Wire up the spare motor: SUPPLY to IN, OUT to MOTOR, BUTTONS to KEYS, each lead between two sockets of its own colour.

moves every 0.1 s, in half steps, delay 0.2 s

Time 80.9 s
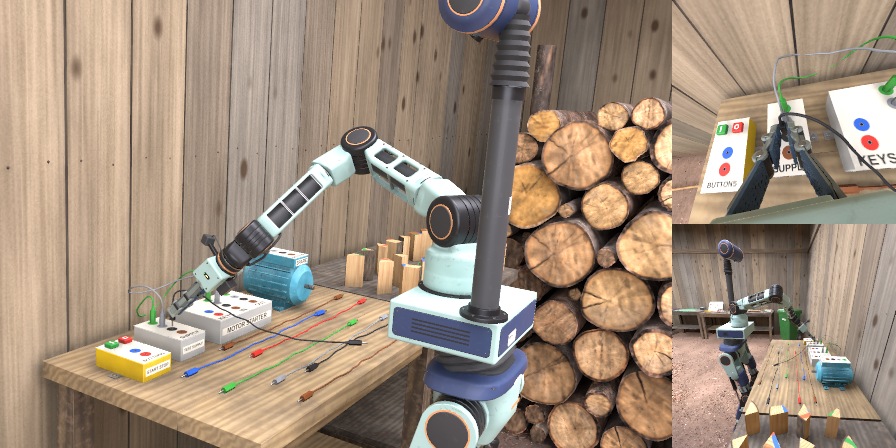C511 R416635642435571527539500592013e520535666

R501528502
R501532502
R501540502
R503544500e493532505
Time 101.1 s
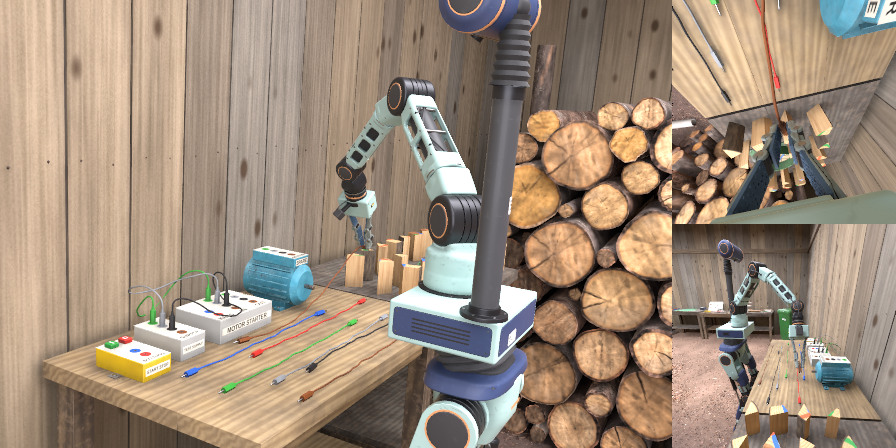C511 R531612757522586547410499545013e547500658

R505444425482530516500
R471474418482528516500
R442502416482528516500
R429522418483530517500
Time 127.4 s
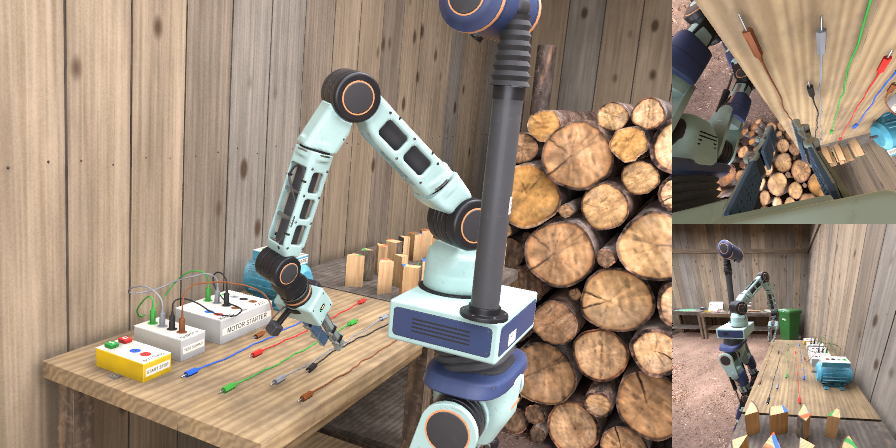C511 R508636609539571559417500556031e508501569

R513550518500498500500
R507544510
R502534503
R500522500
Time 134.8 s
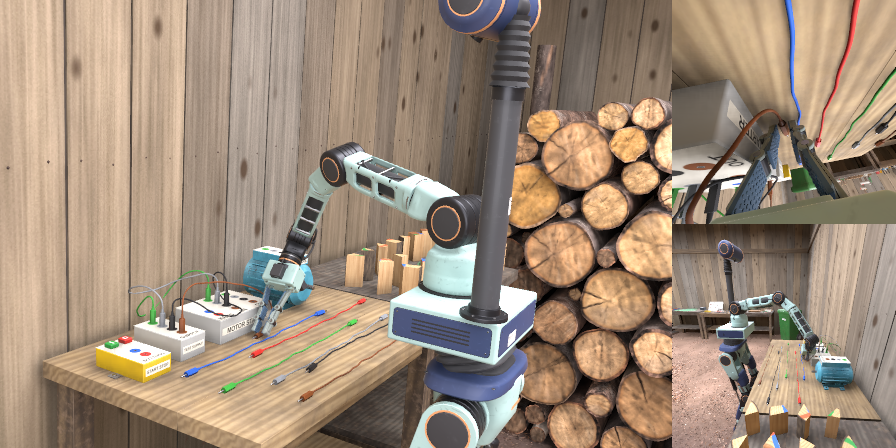C511 R464657680473577443590500457019e509543660

hold
hold
hold
hold
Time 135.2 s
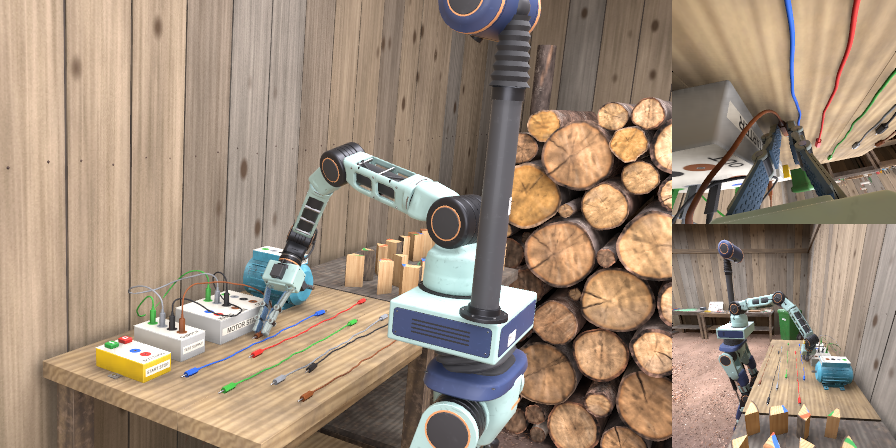C511 R464657680473577443590500457013e509543660

hold
R500496500
R505476497503498500500
R513454493508494497500
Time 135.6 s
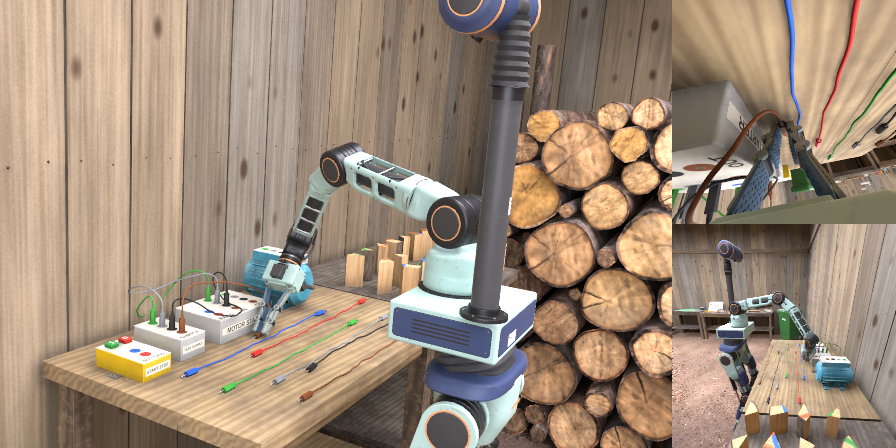C511 R464657680473577443590500457013e509543660

R513454493515484494500
R508468494520478490500
R505476497523474491500
R506476498524472493500
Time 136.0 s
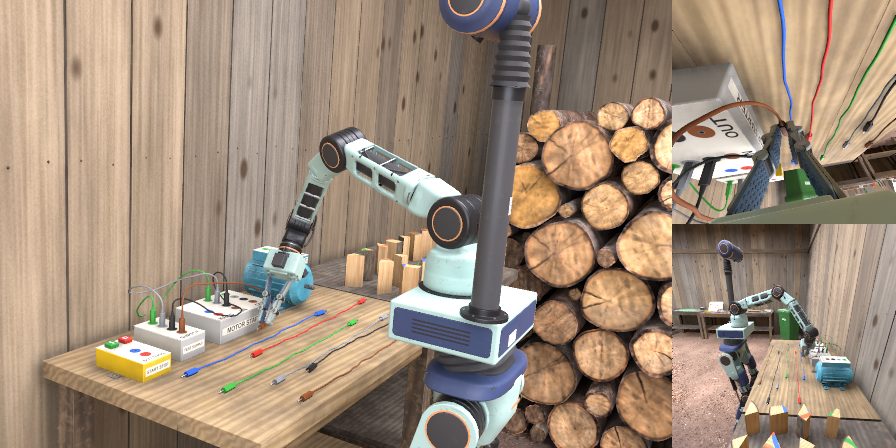C511 R466649678479582448593501464013e508534656

R505478497525472494500
R503480498525472494500
R502478496525472494500
R505478497525474497500e486462443
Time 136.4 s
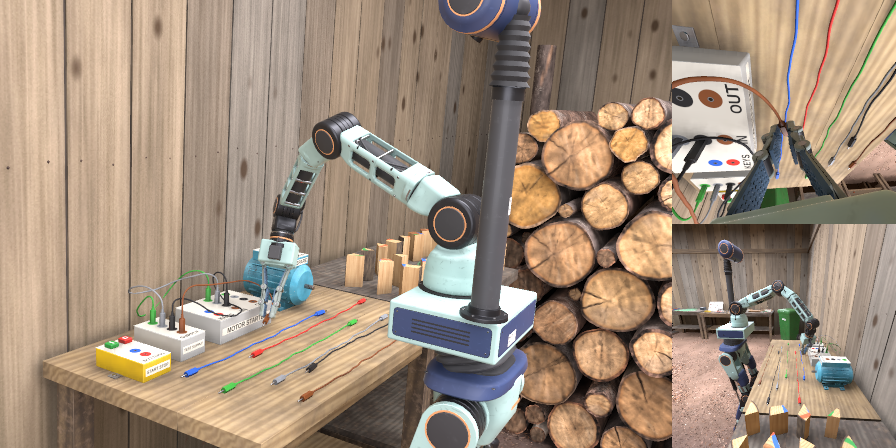C511 R468644678493592461599501484013e504525646

R502476496524474500500
R502476496526474501500
R500476497526472501500
R500478497524472503500
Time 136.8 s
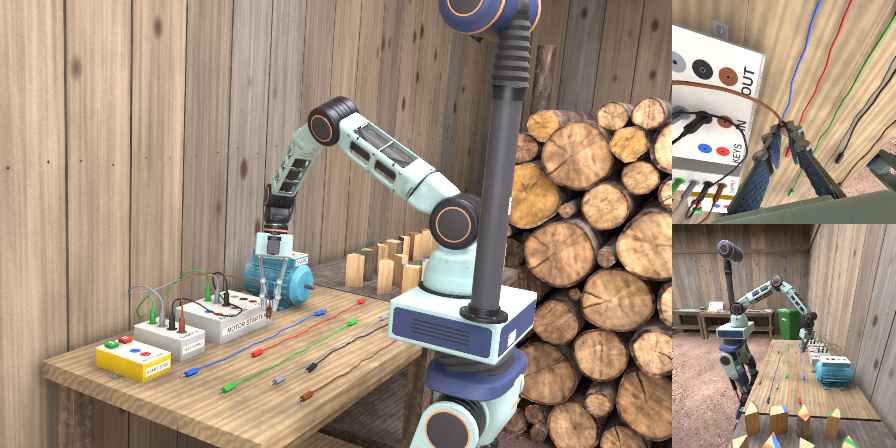C511 R468639678500598478600501505013e501517634

R498478497525472504500
R498478497525474504500
R497476495525474507500
R494476495523474508500
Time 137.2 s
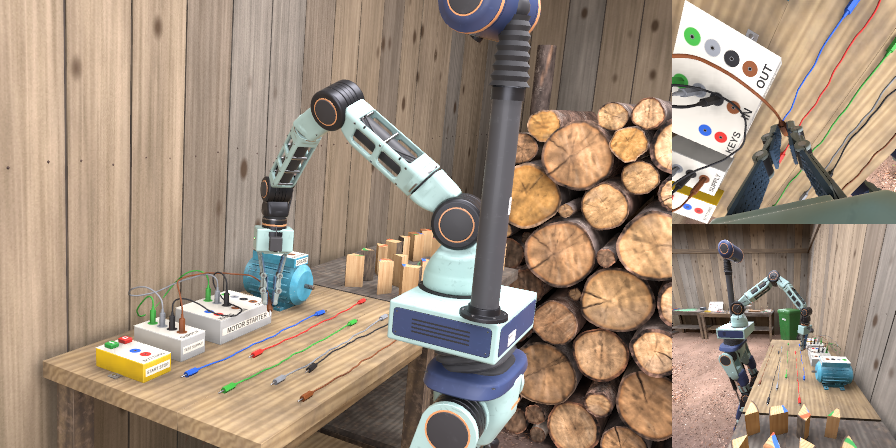C511 R468634677500600497597501526013e503507624

R492478496523474508500
R489480495521474509500
R487480495523472511500
R485480496522472514500
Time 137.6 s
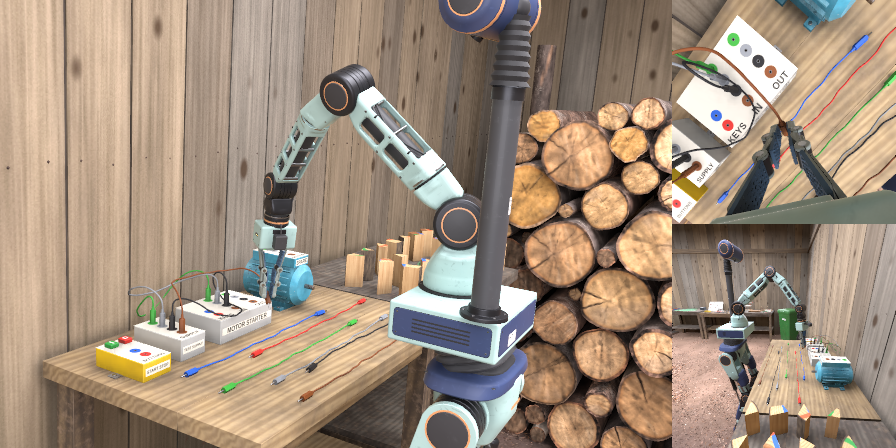C511 R467629676494599513591500543013e507499615

R483482497520474515500
R481486501519474516500
R478492504519474516500
R476496507517474517500
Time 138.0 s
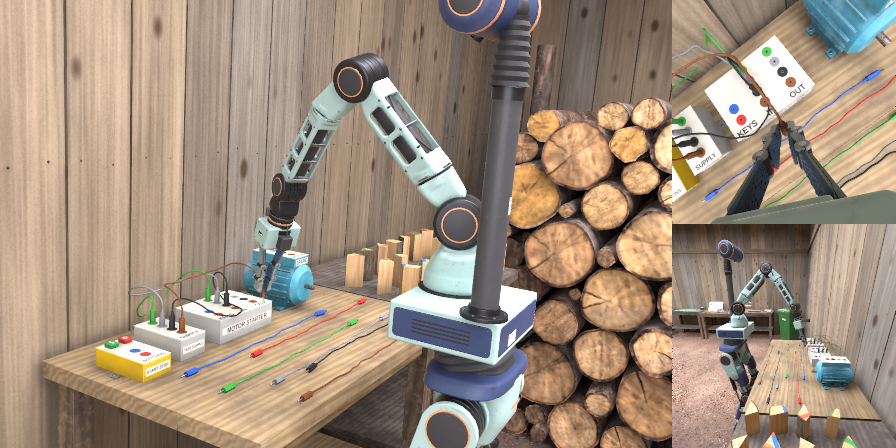C511 R463625675478594527578500563013e514492613

R477498509517472517500
R478500514517472520500
R476504515516478523500
R473508517517482527500
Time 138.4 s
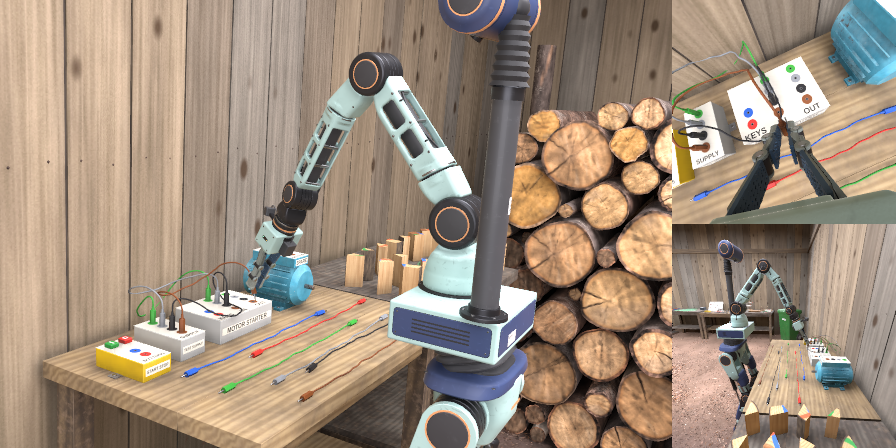C511 R459624676463587533565499576013e522490623

R473508514517490527500
R476510515516496526500
R478520514511500519500
R479528512508500514500
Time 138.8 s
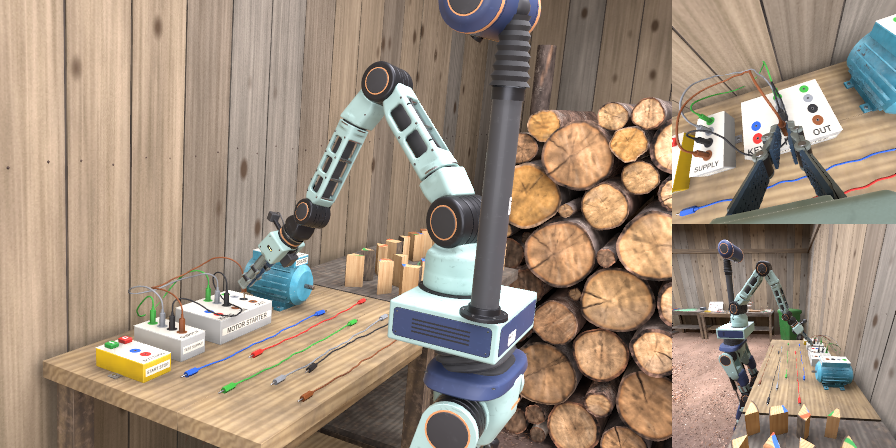C511 R453626679444574537555500584013e530495642

R487528507
R497524502
R500514500
hold
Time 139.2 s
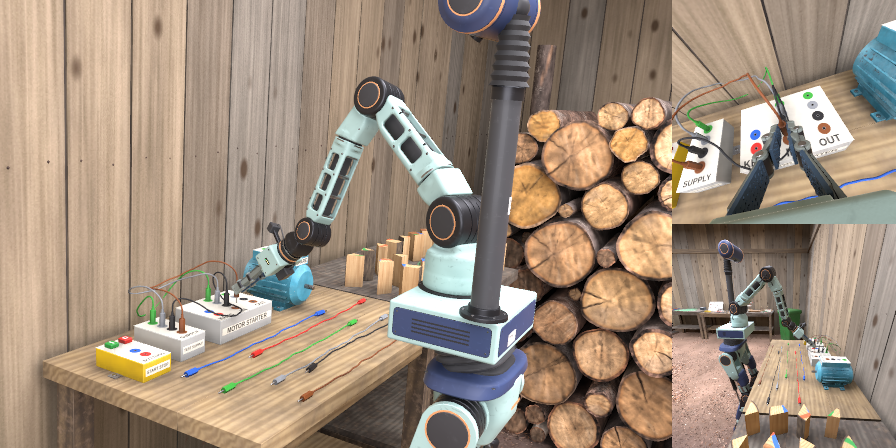C511 R449631682436565541554500584013e527503650

hold
hold
hold
R489498491501500502500
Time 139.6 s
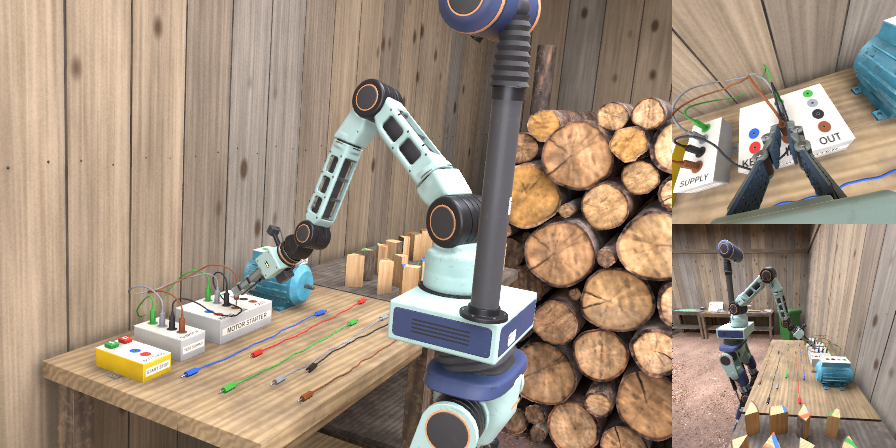C511 R449632682436565541554500584013e526505651

R480498482501500504500
R486506488501502504500
R500512500
R513510511
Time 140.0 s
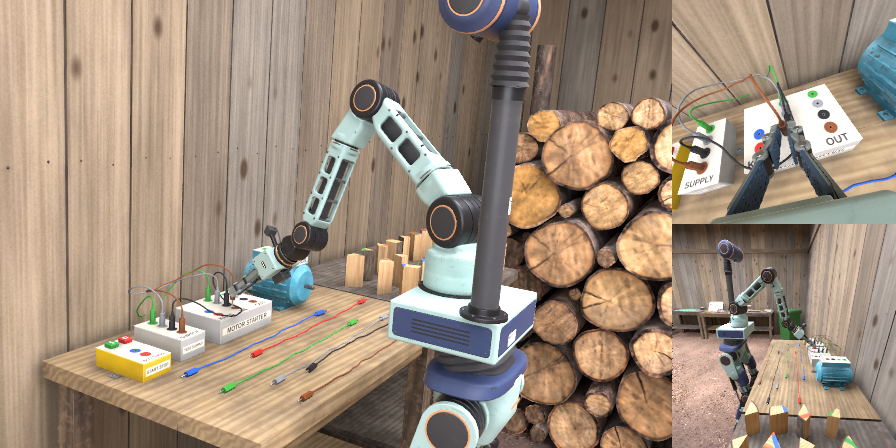C511 R446632679435564541554501584013e524505650

R519502516
R520500518
R516500516
R502498503
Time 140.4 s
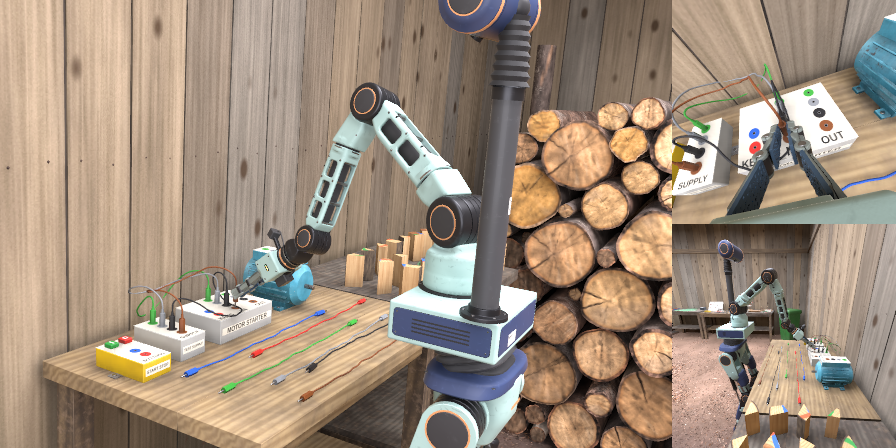C511 R449634682435563542555501584013e525507652

R490496490
R489496488
R495498496
hold
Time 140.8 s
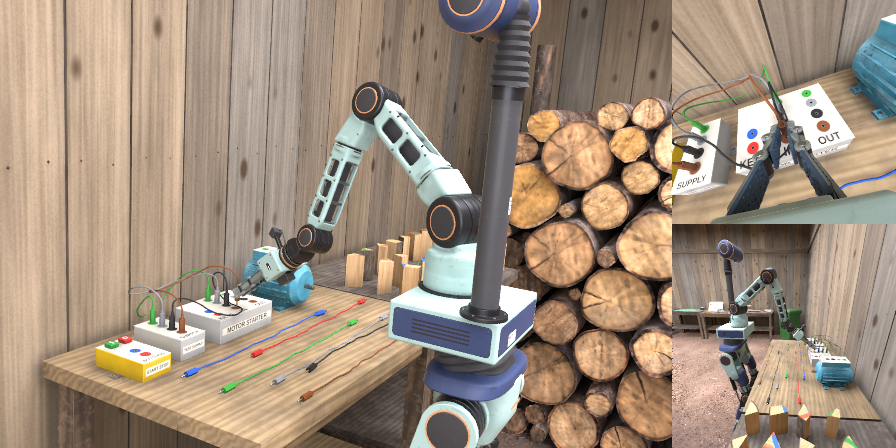C511 R449633682435563542555501584013e526506653

hold
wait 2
R501502502499498498500
R501512502
R500520500
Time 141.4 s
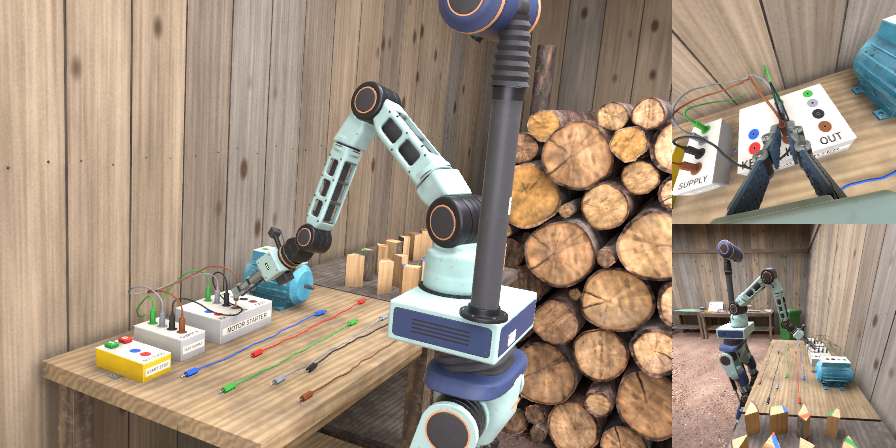C511 R449633682435563542555501584013e525506652

R499516498
hold
hold
R500516500
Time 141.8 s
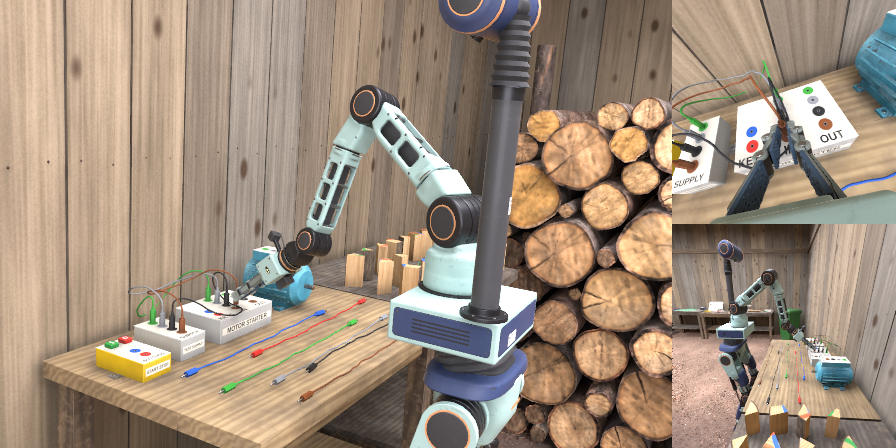C511 R449636682435564541554501584013e525508654

R501528502
R501534502
R503540500e489528515
R503536500e491522511
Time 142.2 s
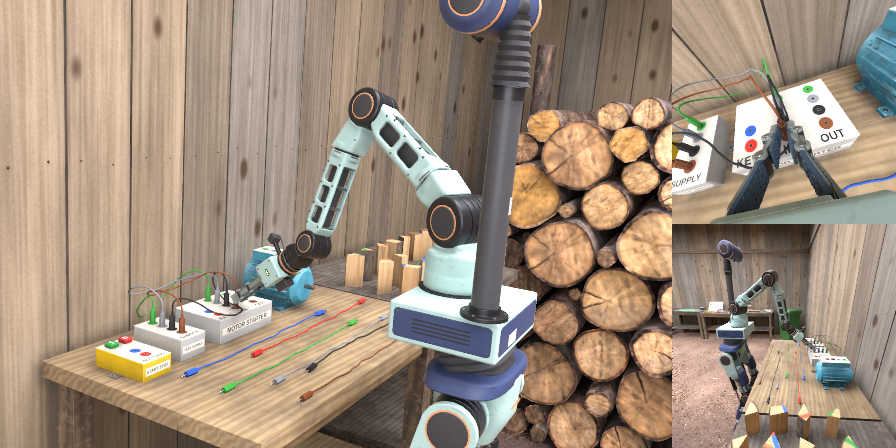C511 R448637682434563541554501584013e524510655

R503528500e493512505
R503528500e494510502
Re496510501
R503528500495502493500
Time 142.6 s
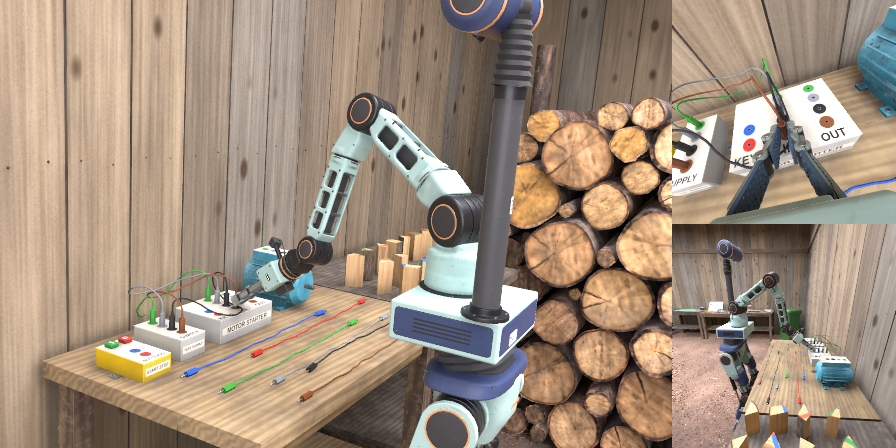C511 R448639682433561542554501584013e523513656

hold
R503524500
R503510500
R503498500495500493510
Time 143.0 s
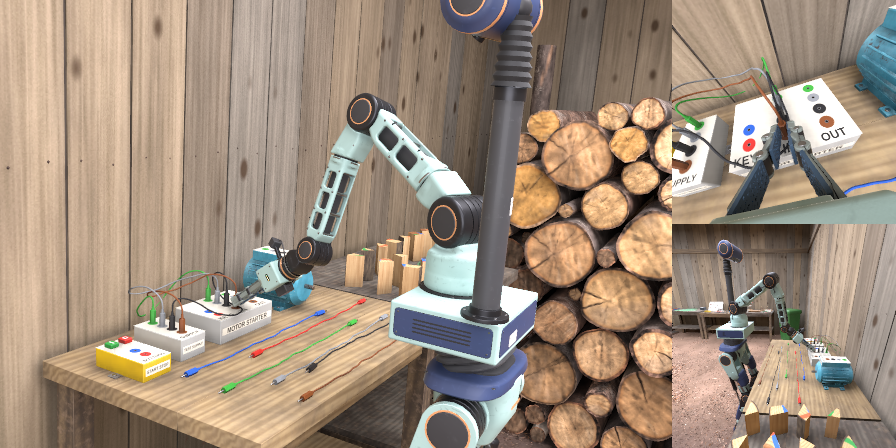C511 R448639682433561543554501584013e523513656

R503494500
hold
hold
R503496498499500498508
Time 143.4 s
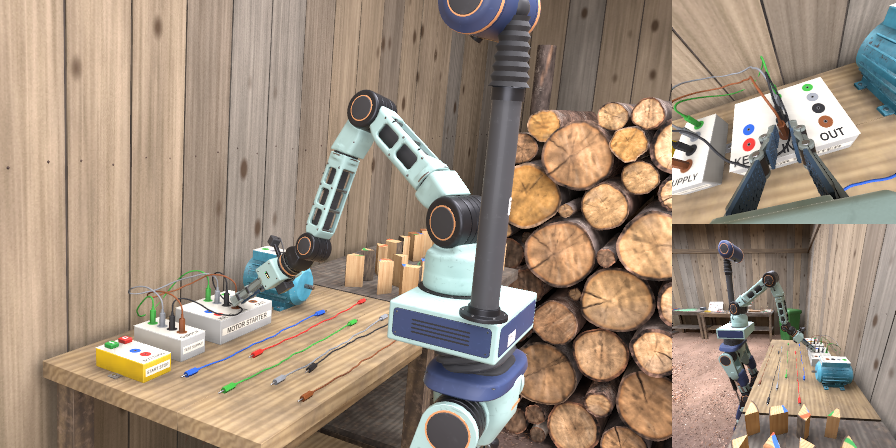C511 R449638682435563541554501584023e524511655

R521482485498500497500
R539466472495498493500
R539466465491492484500
R530474463486486473500
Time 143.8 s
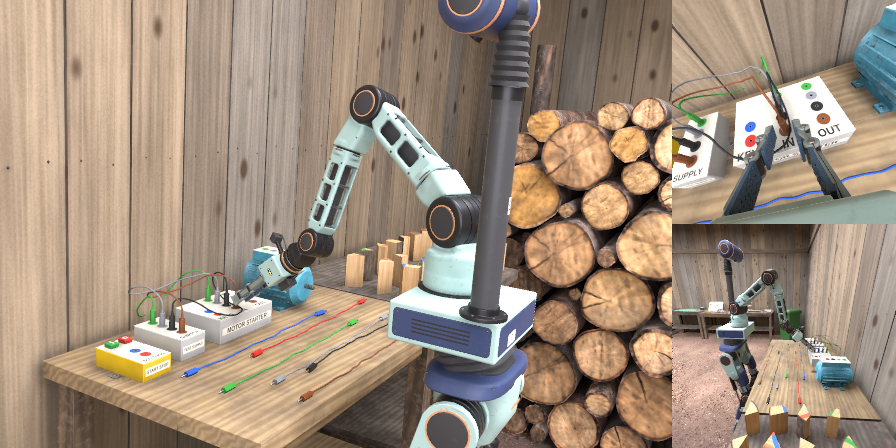C511 R451637681435565541554501584031e525508654

R522482462483482470500
R517488458483480470500
R511492457485480469500
R506496454487480468500
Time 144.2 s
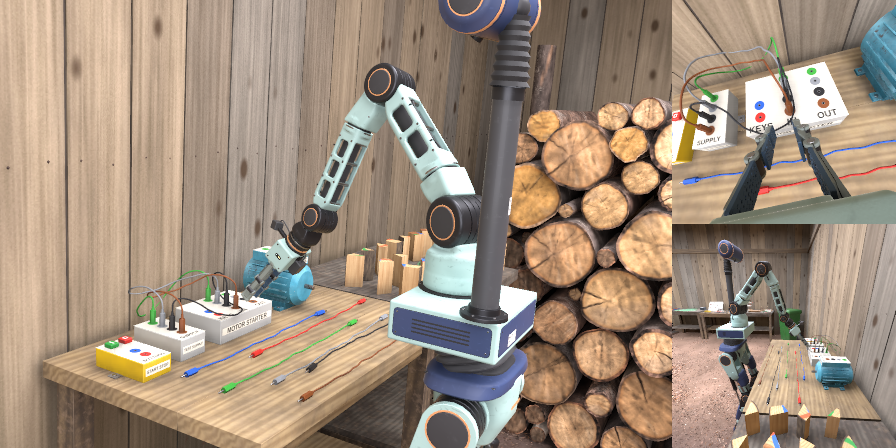C511 R458630672445579527545501589031e532496645

R503502453487482468500
R502504452487484468500
R500504448488488467500
R500504448490494465500
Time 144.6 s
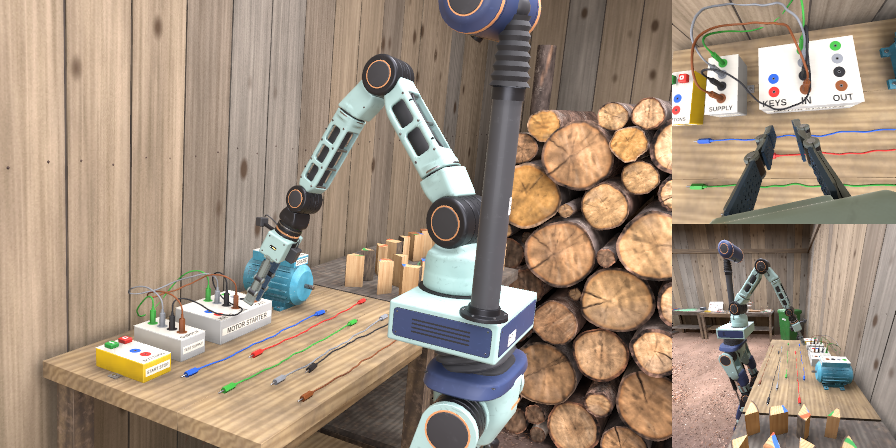C511 R460630662464592511532501595031e530491636

R501504450490506465500
R502504454490516468500
R501502460490524473500
R503504466491528477500
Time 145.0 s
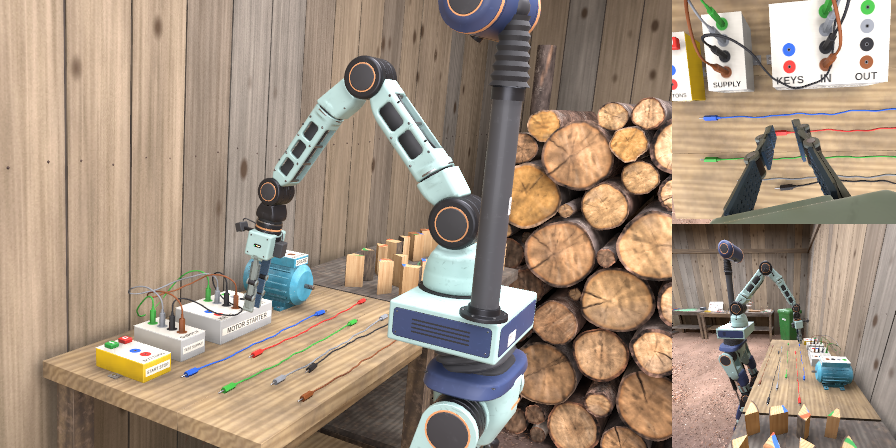C511 R460630652485599504530501595031e520492625

R501504470489532481500
R499502471487532482500
R499502471487532482500
R501502470488532484500
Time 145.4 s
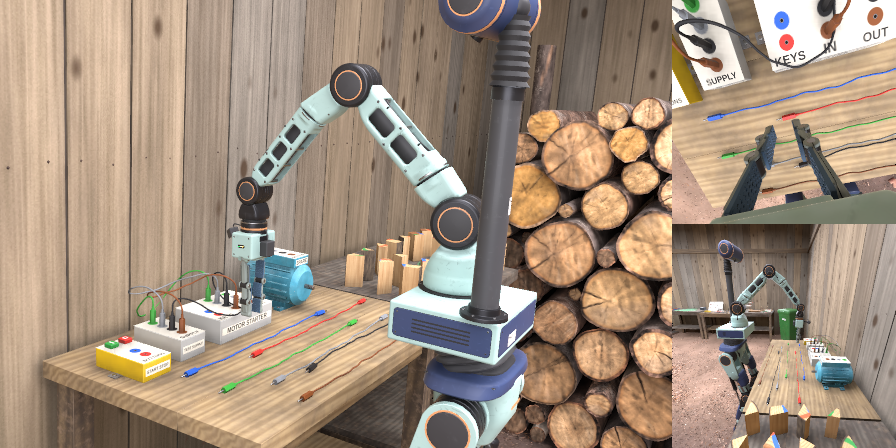C511 R460631644505600496552501585031e512496620

R500502473487532485500
R500502473485532486500
R500502473485532486500
R499500471483532487500
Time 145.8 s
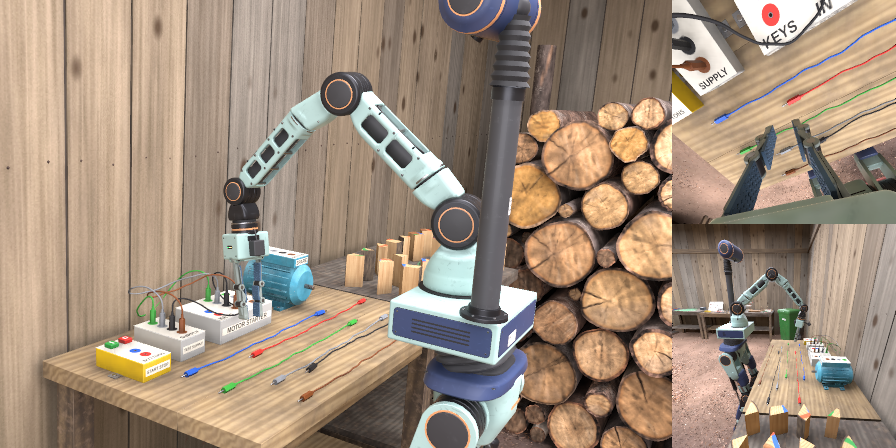C511 R460631638514598486569500572031e507501620

R499500471482532488500
R501502470480530490500
R500502466477530489500
R498500467477528489500
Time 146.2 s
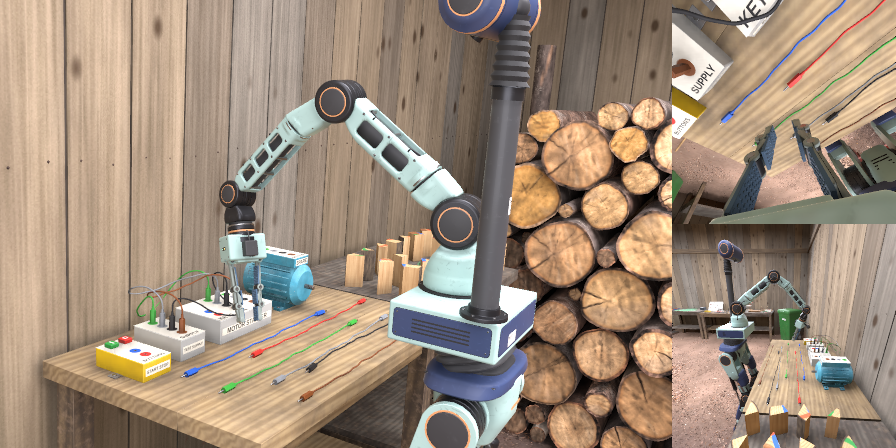C511 R460631631518593469586500550031e505505623

R497500465476528490500
R498502462474528491500
R499502464473526493500
R499500464474526494500
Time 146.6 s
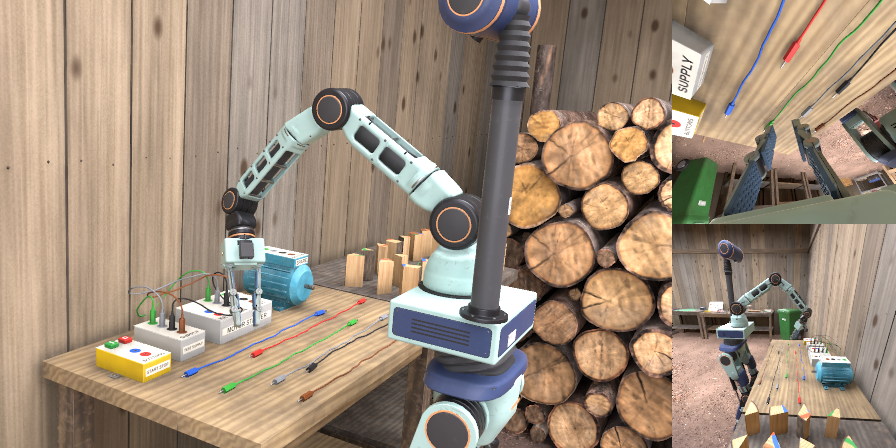C511 R460631623516585449595500530031e503510628

R499500461473528497500
R498500460476530497500
R497502458482532498500
R496504454490536500500e514482502
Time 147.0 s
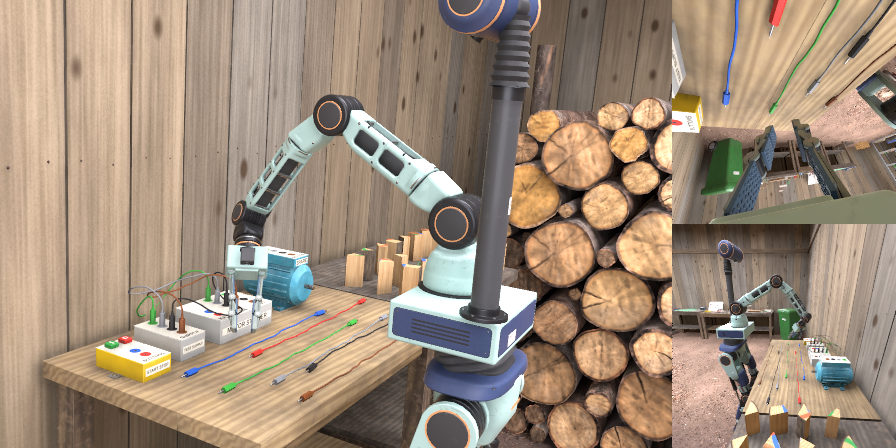C511 R460632615507572431600500510031e504513635

R495508452496538501500
R496516454500538500500
R495524459500538500500
R497530465500538500500
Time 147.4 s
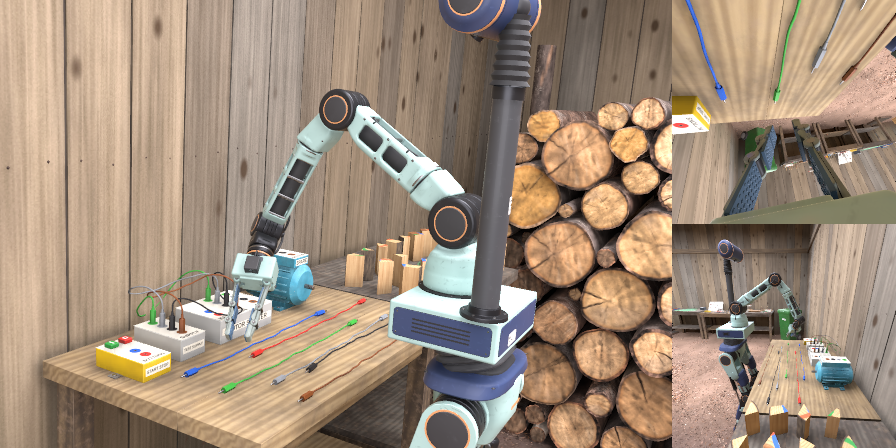C511 R459633605488568427598499482031e507510637

R497536475500534500500
R498542484500530500500
R500548493500522500500
R500552497500516500500
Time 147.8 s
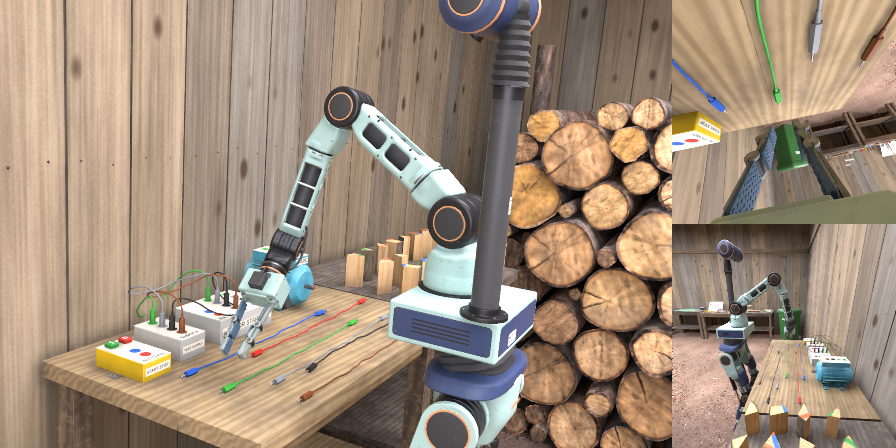C511 R458639598471568433591499459031e510509639

R499542498500508500500
R500528500
R500514500
hold
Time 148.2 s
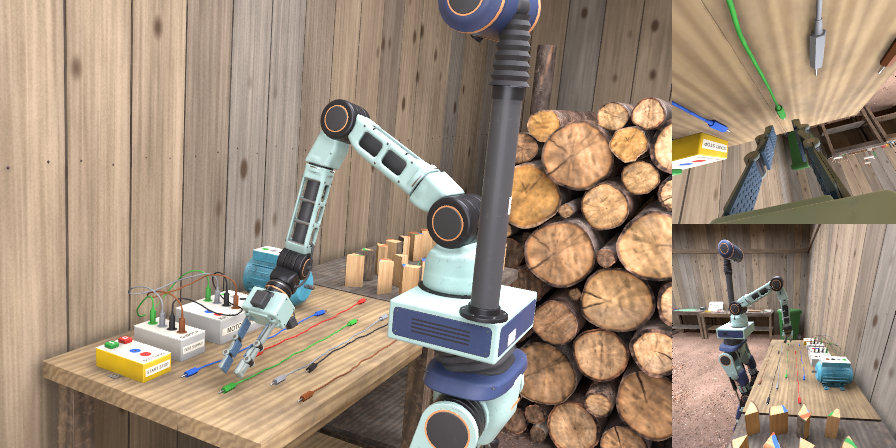C511 R458650597463568437586499448031e508517645

hold
R500500500
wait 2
R500512500503498498492
R500522500506496498500
R500526500
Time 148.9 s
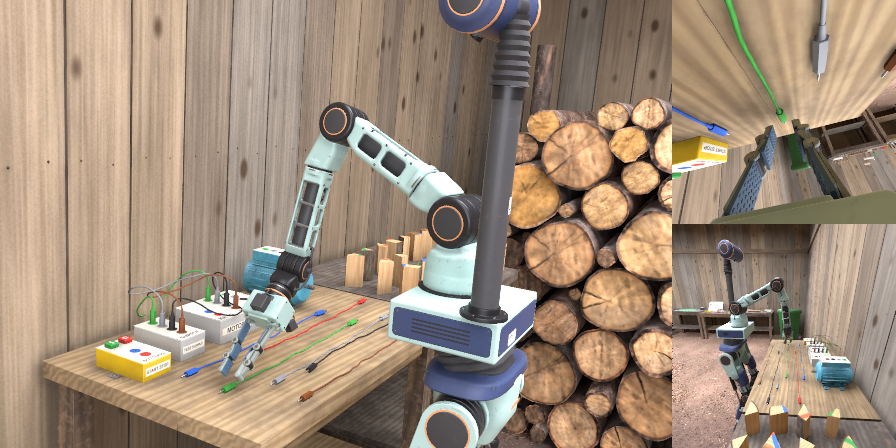C511 R458651597463568437586499448031e508519646

R500526500504498499500
R500516500
hold
hold
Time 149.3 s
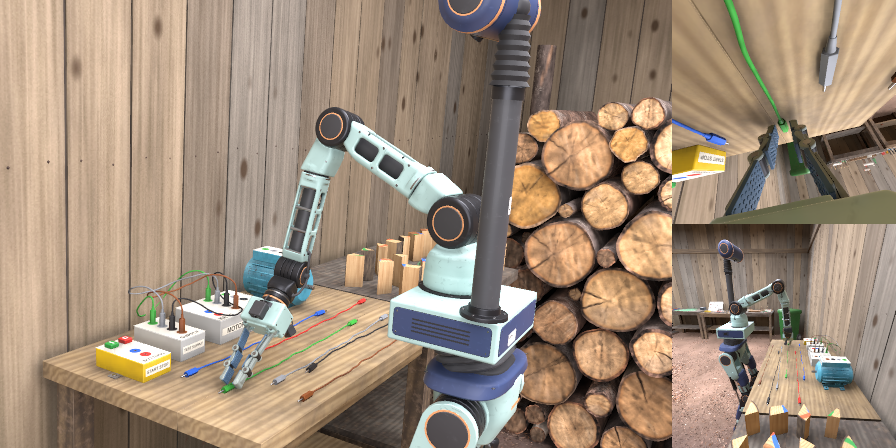C511 R458656597465570438587500451023e505522645

R501502502500502500484
hold
hold
hold
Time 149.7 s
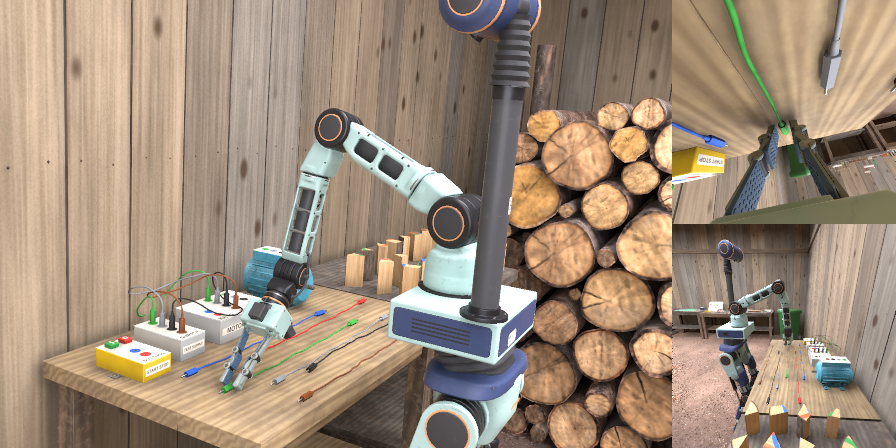C511 R458657597465571439587500450023e505522645

R498500501
hold
R500482500500498500500
R499452498502498499500
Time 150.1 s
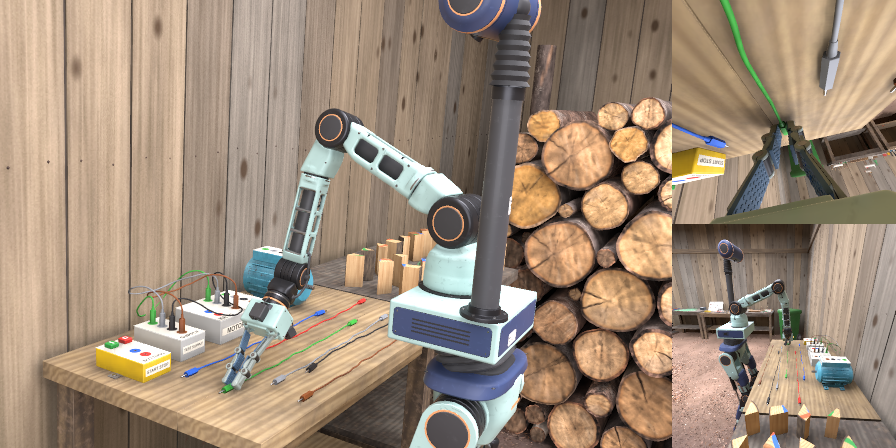C511 R458657597465571439587500450013e505522646

R501426502507492495500
R501414509516484491500
R501420522522476489500
R500436534523472488500
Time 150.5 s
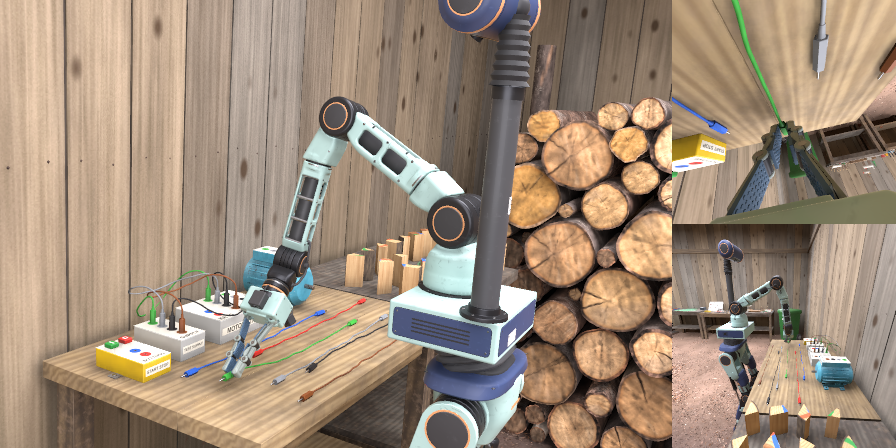C511 R458648597467573440588500452013e508513640

R499452547525470490500
R499466560524470493500
R497476568525472494500
R497486571525472494500
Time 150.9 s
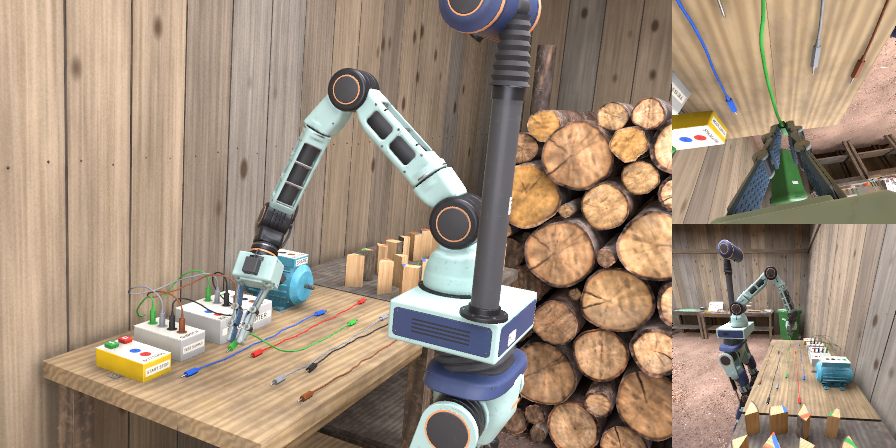C511 R458633605483584449595500470013e511498624

R495492572527472496500
R495494572528472497500
R495492572527470500500
R497492571527472500500
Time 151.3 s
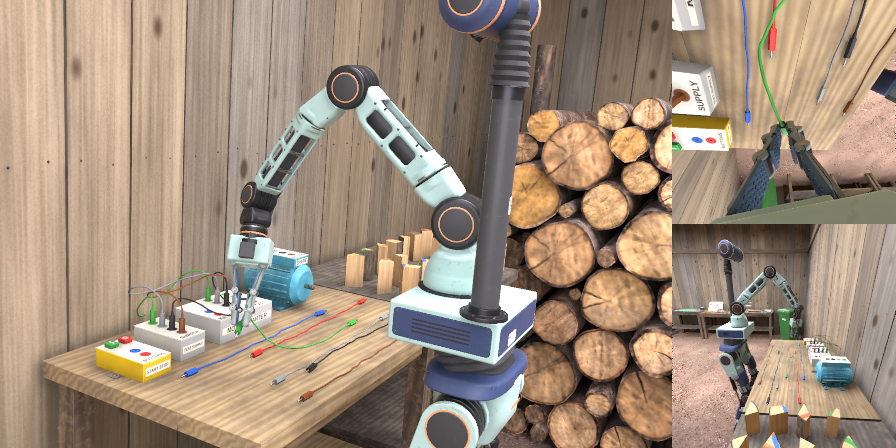C511 R457629620496593463600500491013e510497618

R497492571527472503500
R495494572527472503500
R494492573526472506500
R494492573526472506500
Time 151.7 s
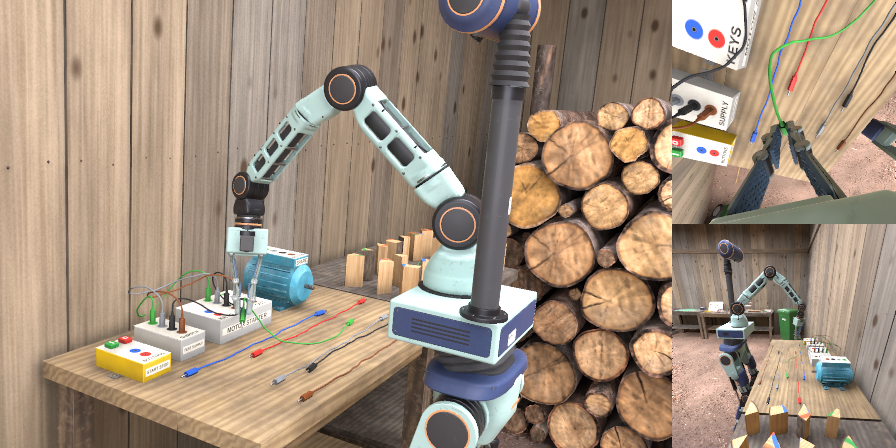C511 R457627636502598482599501513013e509497616

R495492572526472509500
R495492572527472510500
R495492572525472511500
R494490571523472511500
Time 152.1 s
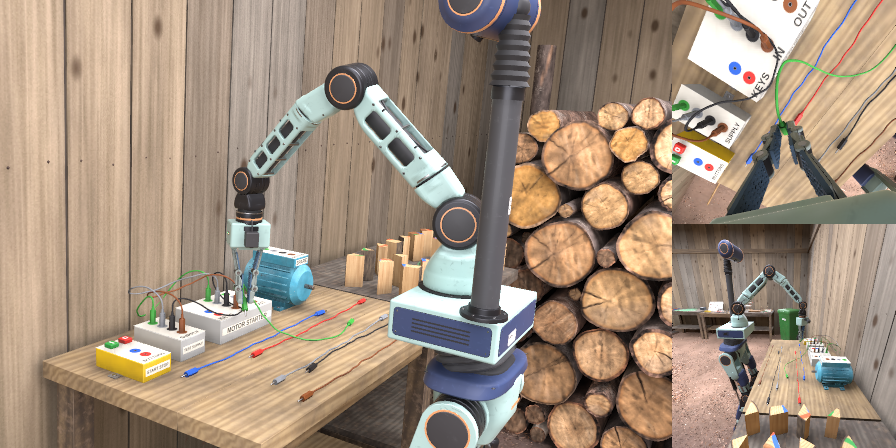C511 R455626652499600501594501534013e510497615

R495490572524472513500
R494490573523472515500
R495490572522472516500
R495490572522472516500
